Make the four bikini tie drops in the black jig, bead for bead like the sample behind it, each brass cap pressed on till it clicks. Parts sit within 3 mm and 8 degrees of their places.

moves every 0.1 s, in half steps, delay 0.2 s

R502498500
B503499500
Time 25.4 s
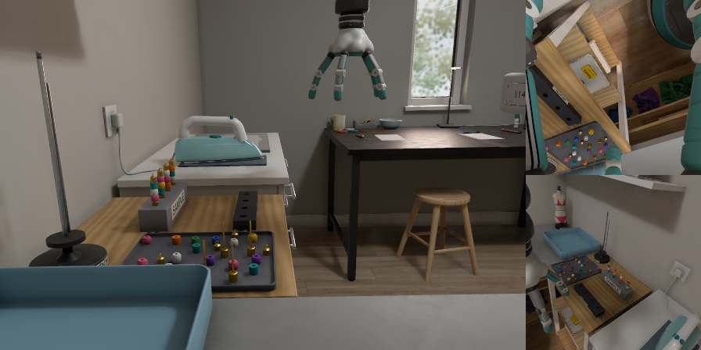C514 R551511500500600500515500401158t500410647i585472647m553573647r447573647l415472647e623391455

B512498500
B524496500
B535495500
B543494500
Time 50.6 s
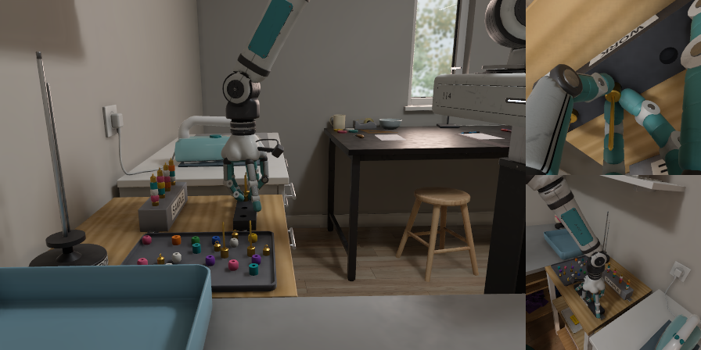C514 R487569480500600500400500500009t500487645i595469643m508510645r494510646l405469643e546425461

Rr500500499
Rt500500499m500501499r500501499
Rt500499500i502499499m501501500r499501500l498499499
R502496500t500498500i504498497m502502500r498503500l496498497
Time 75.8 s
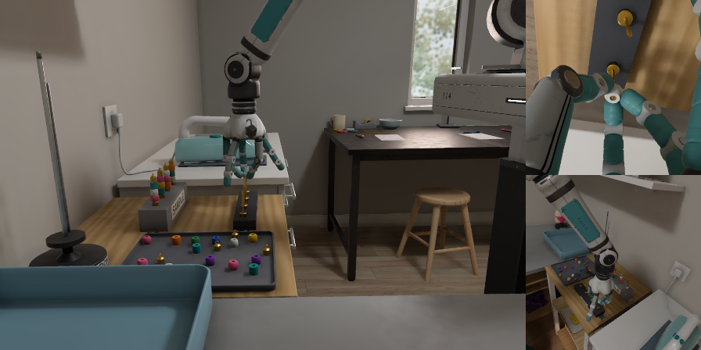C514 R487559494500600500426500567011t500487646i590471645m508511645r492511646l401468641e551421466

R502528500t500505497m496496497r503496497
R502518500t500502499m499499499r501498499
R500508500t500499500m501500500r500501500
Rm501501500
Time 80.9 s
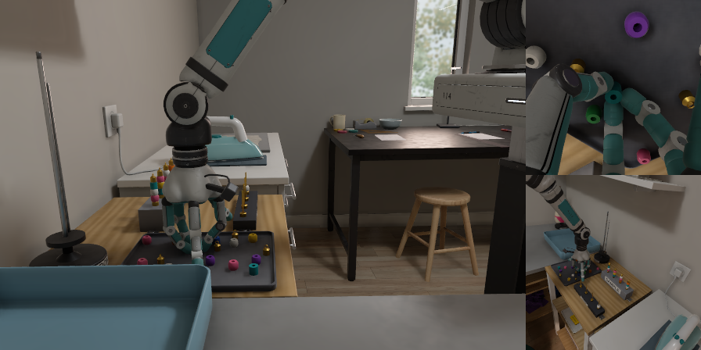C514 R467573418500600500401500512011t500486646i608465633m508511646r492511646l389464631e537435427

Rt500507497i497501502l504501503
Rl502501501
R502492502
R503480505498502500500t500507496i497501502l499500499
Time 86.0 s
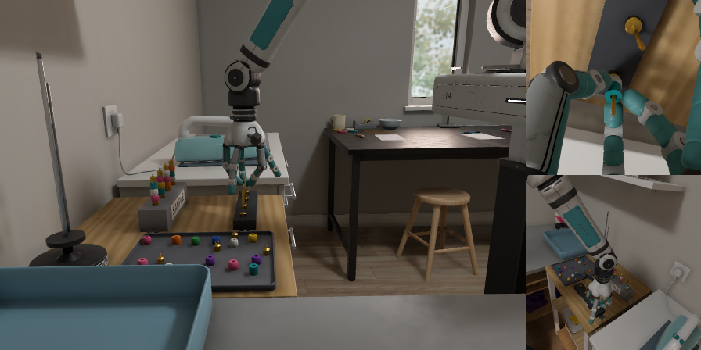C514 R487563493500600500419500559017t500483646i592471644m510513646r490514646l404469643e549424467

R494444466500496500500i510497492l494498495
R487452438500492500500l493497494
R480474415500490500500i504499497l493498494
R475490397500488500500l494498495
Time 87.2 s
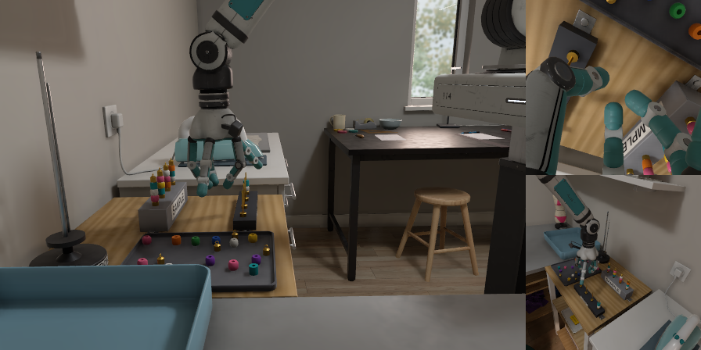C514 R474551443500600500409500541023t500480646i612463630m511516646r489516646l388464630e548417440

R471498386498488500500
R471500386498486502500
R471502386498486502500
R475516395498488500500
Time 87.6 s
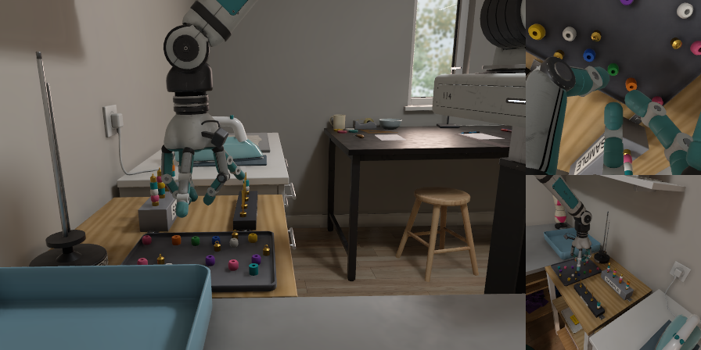C514 R468551418501600501405500532023t500480646i613463629m511516646r489516646l388464630e545422428

R479532410500490500500
R484536434500492502500
R492530460498494502500
R497516483
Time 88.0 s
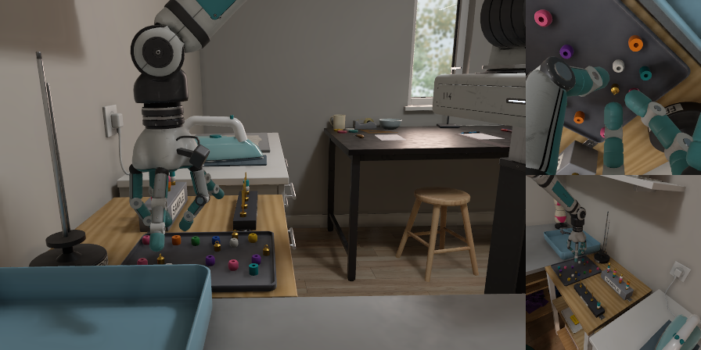C514 R463554397501600500403500524023t500480646i613463629m511516646r489516646l388464630e541431417

hold
hold
hold
hold
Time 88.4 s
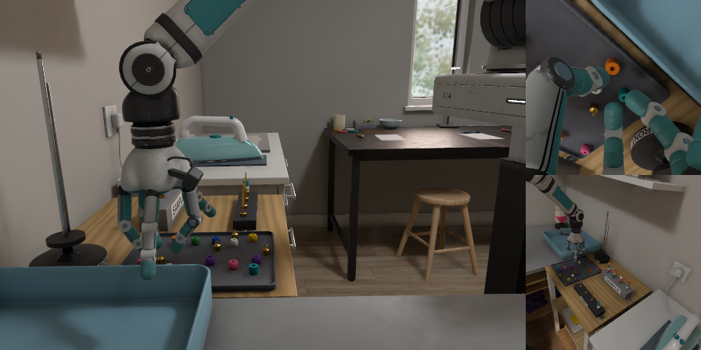C514 R461559389500600500402500521023t500480646i613463629m511516646r489516646l388464630e539436414

hold
R501498506
hold
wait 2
R502514500
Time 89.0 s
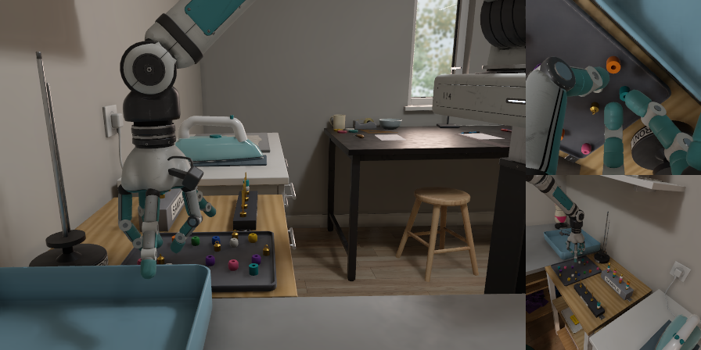C514 R461559389500600500402500521023t500480646i613463629m511516646r489516646l388464630e539436414

R502530500
R502542502
R500544502
R502540502
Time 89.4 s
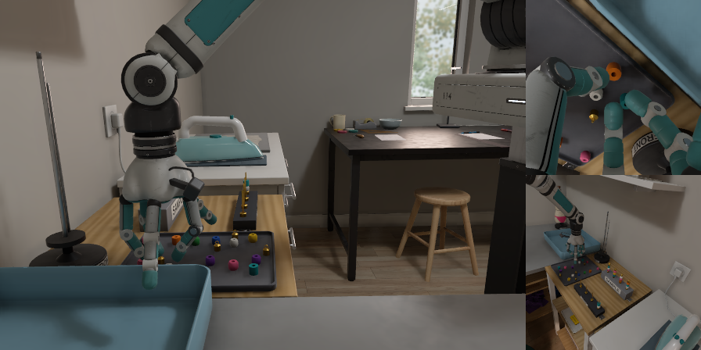C514 R461564389500600500402500521023t500480646i613463629m511516646r489516646l388464630e538438414

R502528502m499499500r500499500
R502514502t500504500m497496500r502496500
R502508502
Rt500504501m498496500r503496500
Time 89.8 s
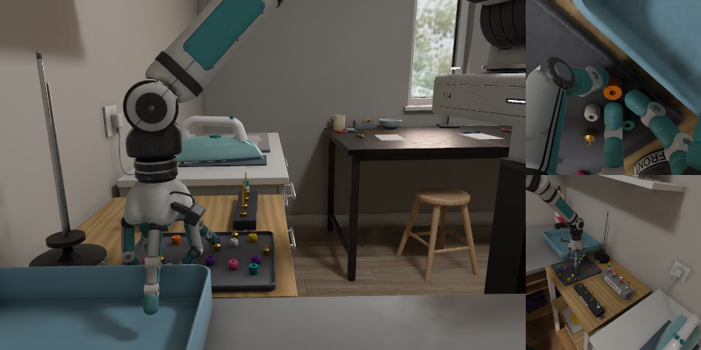C514 R460572389500600500402500521023t500480646i613463629m511516646r489516646l388464630e536444413

Rt500501500m499499499r501499499
Rt500503498i498501502m498497498r502497498l501500500
Rt500507496i495502505m496495497r504495497l504501503
Rt500508496i494502505m496494497r504495497l506502505
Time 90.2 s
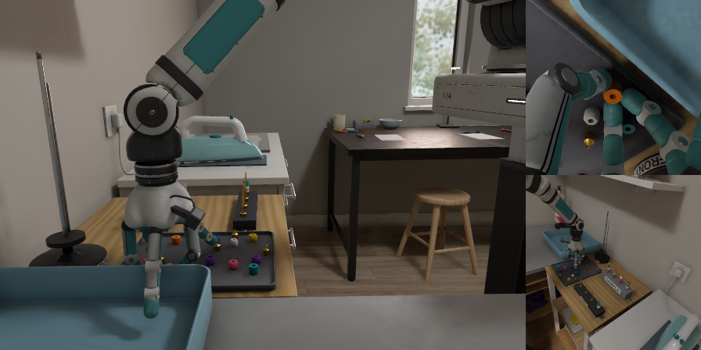C514 R460573389500600500402500521015t500484647i613463629m509512646r491512646l388464630e536445413

Ri494502505r504495497l506502505
R502496500i494502505l504501503
R502484502i494502505m496494496
R503468507i494502504l501500501
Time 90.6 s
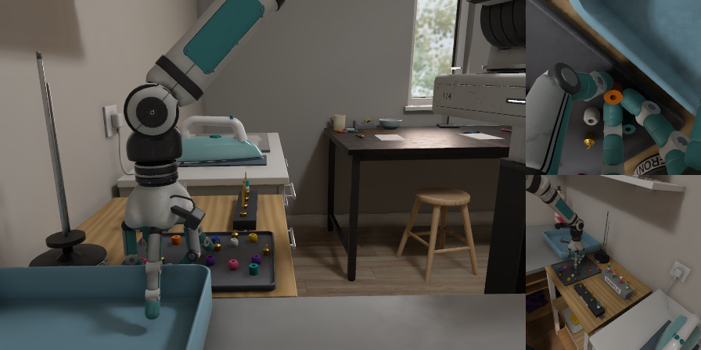C514 R460573389500600500402500521012t500485646i606466635m508511646r491511646l398467638e536445413

R506440520i494502504
R511418539500502500500i494502504
R518410567500506500500i493502504
R525420590500508500500
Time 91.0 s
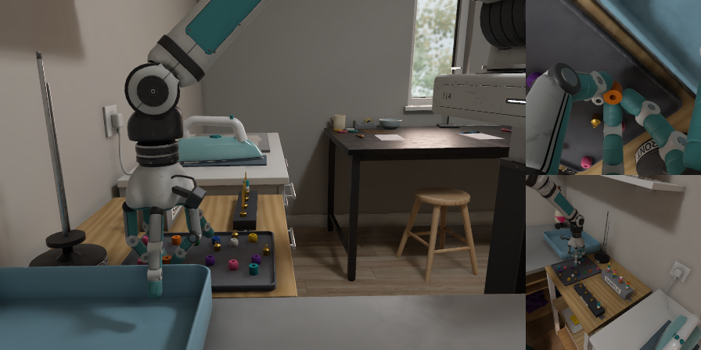C514 R461564392500600500402500521012t500485646i599468640m508511646r491511646l400467640e538439414

R528444607500508498500
R531470616500508498500i497501501l501501500
R530488618500508500500
R530496618500508500500i497501501l502501501
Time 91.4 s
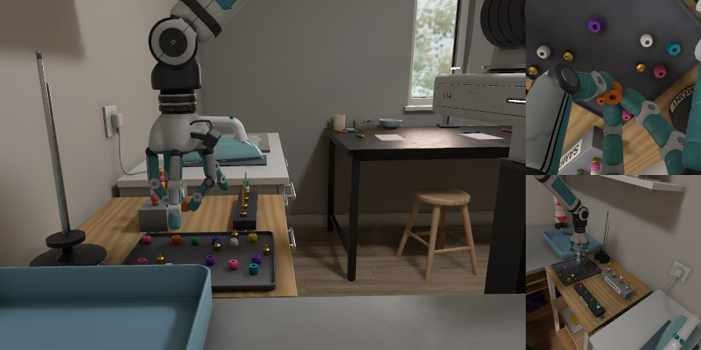C514 R466549412500600500404500526012t500485646i593470643m508511646r491511646l400467640e544423424

R530498618502508498500l506502503
R532498618502508498500
R532498616500508500500l506502503
R531498616500508500500t500507496l505502503
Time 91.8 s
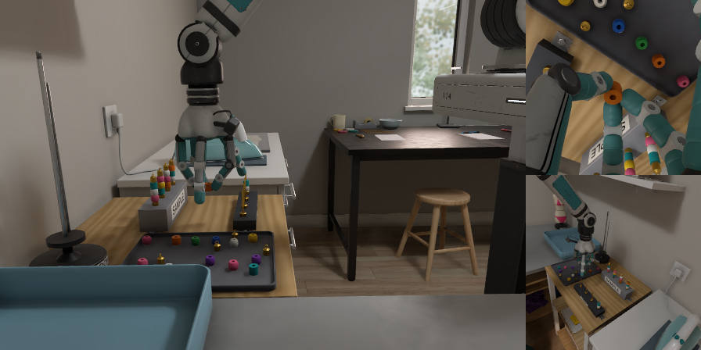C514 R472549434500600500405500532012t500485646i590471644m508511646r491511646l403469641e548417436

R531498616502510500500
R532500616502510500500
R532498616500508500500
R531498616500508500500
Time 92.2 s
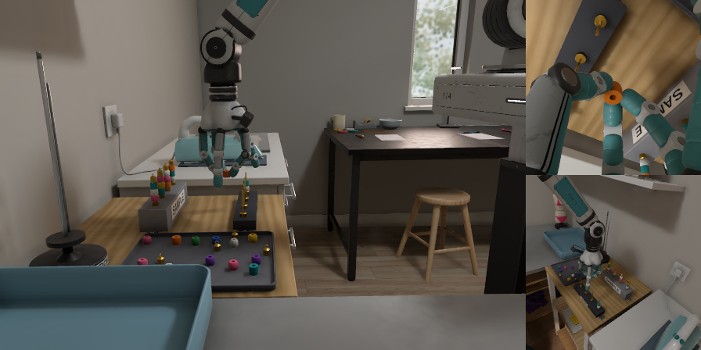C514 R479549463500600500408500539012t500485646i590471645m508511646r491511646l410471645e551415448

R527498605502508500500
R524498588502506498500
R519498561502504498500
R511498537
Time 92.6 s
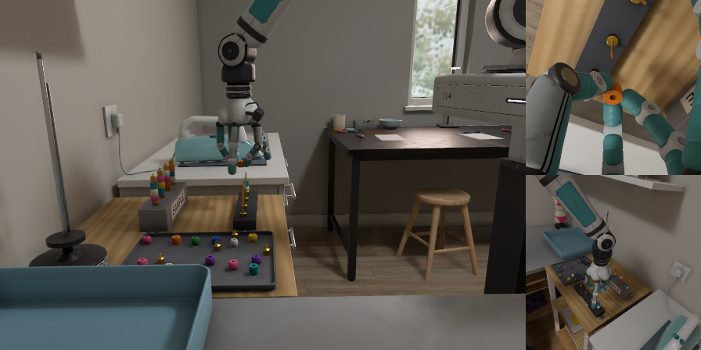C514 R485549487500600499410500544012t500486646i590471645m508511646r491511646l411471645e554415460

R505498515
R503498505
hold
hold
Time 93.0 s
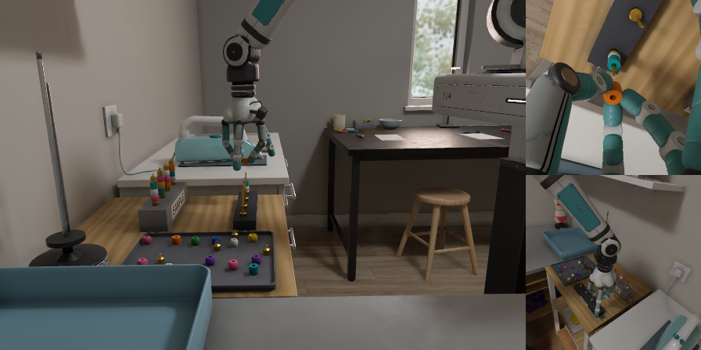C514 R487549494500600500411500545012t500486646i590471645m508511646r491511646l411471645e555416464

hold
hold
R503498496
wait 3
R500508498
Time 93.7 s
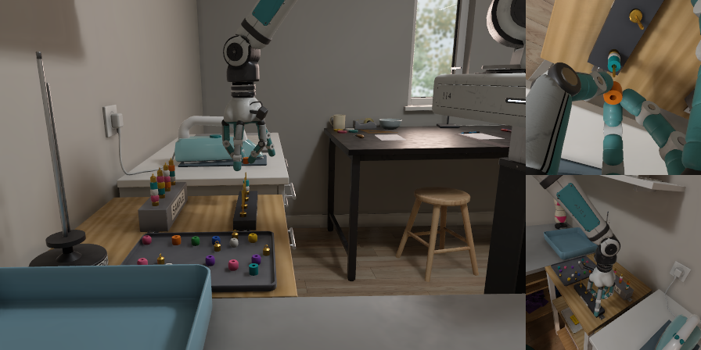C514 R487549494500600500411500545012t500486646i590471645m508511646r491511646l411471645e555415464

R500518498
R502522500
R502518500
R502516500
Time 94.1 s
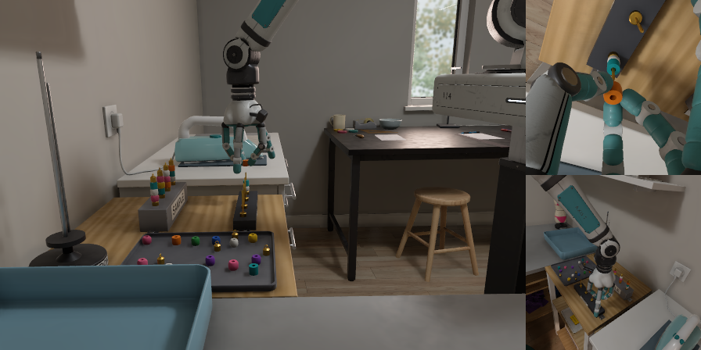C514 R487551493501600500411500545012t500486646i590471645m508511646r491511646l411471645e554417464

R502516498
R502522500
R502526500t500505498m497496498r503497498
R502520500t500502499m499499499r501499499
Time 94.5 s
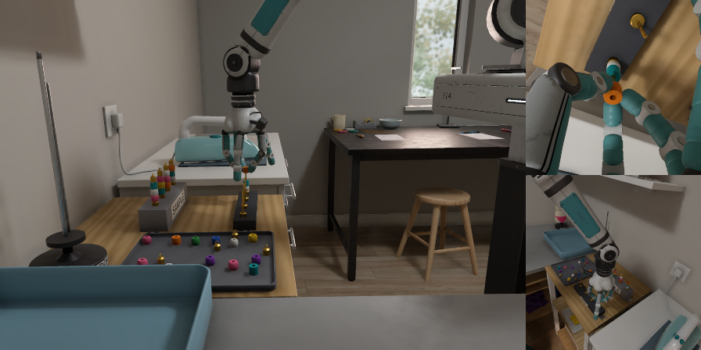C514 R487554493500600500411500545012t500486646i590471645m508511646r491511646l411471645e552419465

R502508498t500499500m501500500r500501500
hold
Rm500501500r499501500
Rt500499500m500501500
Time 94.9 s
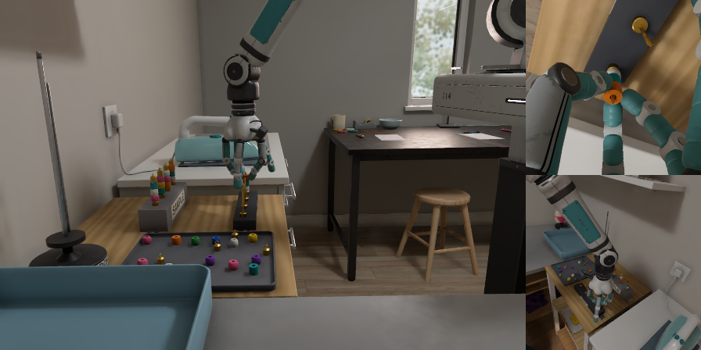C514 R487559493500600500411500545014t500485646i590471645m508512646r491512646l411471645e550421466

Rt500498500m501502500r498502500
hold
R499488496500502502500i507498497m502502500r499502500l493498496
R496474487500504502500t500499500i515495492m502502500r499502500l487495492
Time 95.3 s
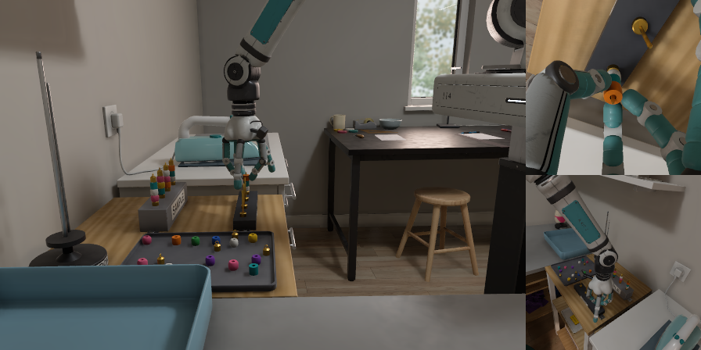C514 R487559493500600500411500545017t500483646i590471645m509513646r490513646l411471645e550421466

R488466465500510500500t500499500i516495490l486495491
R479466441500518500500i516495487m500499500l482494487
R470476415500524500500t500501500i509497492r501500500
R461488395500528500500t500504498i506498495m498496498r502497498l495498496
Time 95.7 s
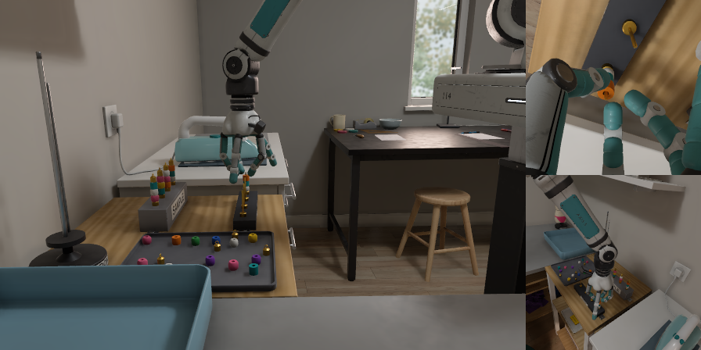C514 R485555490500600500413500548022t500481646i603467637m511515646r489515646l400468639e551419463

R457496384500532500500t500501500i506498495m499499500r501499500l498499498
R457500384498534500500
R459498384498532500500t500502499i501499499m498498499r501498499l500500499
R459498384500532502500t500500501i502499498m500501501r500500501l499500499
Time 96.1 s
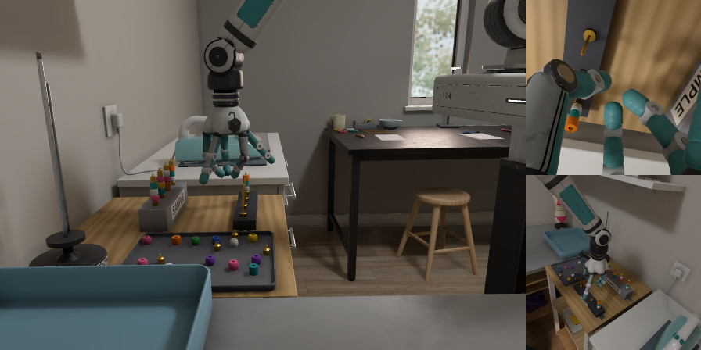C514 R477552468500600501425500566017t500484645i610464632m510513646r490514645l389464631e549418452

R457498384500534502500t500501500m500499500r500499500
R457498386498534502500t500498501m501501501r499502501
R457498386498532500500t500499501r500500501l496499496
R457498386498532500500l497499497
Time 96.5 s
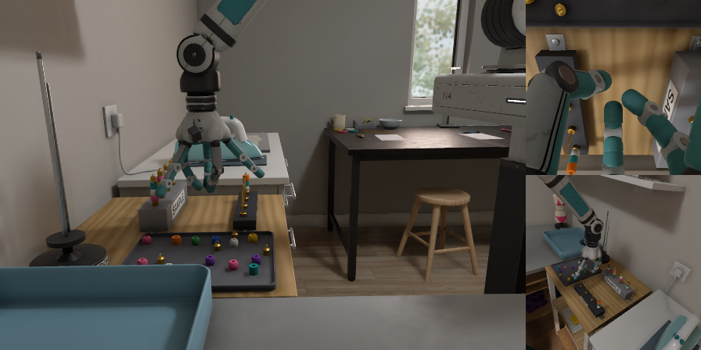C514 R468552443500600501443499582017t500483646i612463630m509513646r490514646l390464632e544422440

R462510393500530502500l497499497
R466524404500528502500
R473530428498522502500
R484530456498514502500
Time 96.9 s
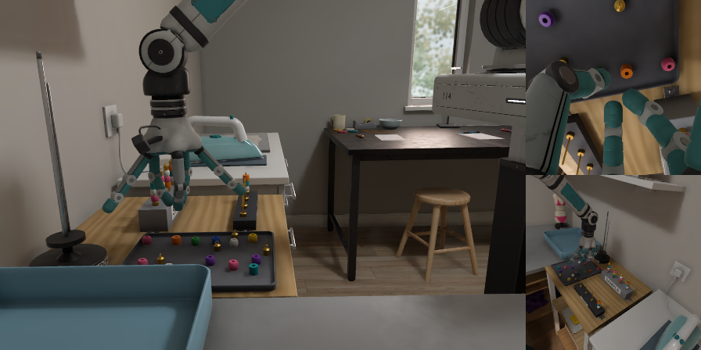C514 R458553418500600501465500593018t500482647i613463629m510513647r490514647l389464631e540429428

R494520480
R499506494500502500500
hold
hold
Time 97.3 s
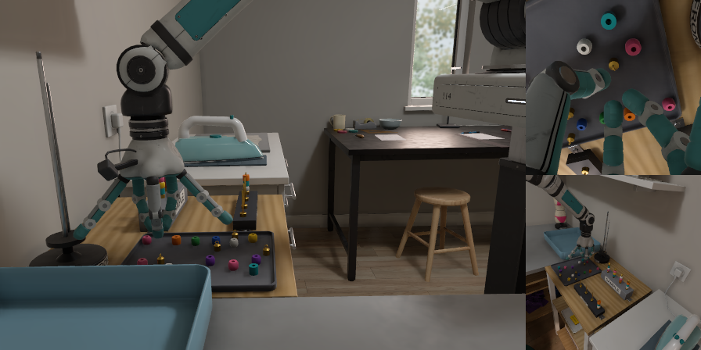C514 R454560406500600500476500597018t500482647i613463629m510513647r490514647l389464631e536438422

hold
hold
R501498504
R501498506
hold
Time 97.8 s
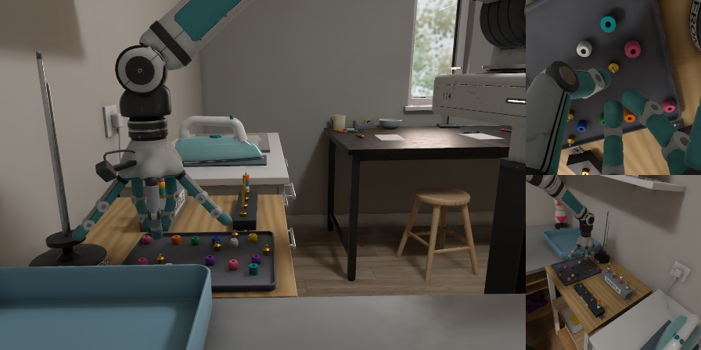C514 R454559406500600500476500597018t500482647i613463629m510513647r490514647l389464631e536438422

hold
hold
R504514503
R504532503
R504544503
